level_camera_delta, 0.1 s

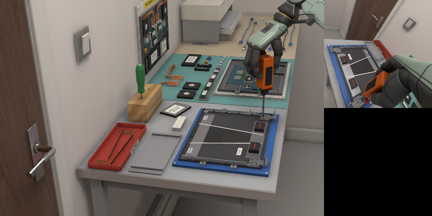R 309 580 1513, 2 100 -1, -96 1 -27, 35, tips 14 28 148, 31 80 150, 9 84 150, -13 52 67. Base. Camera 753, -2 42 91, 100 5 0

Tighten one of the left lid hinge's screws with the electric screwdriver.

R500495500501502500485t518548480i498480493m498475489r500500500 B500500500
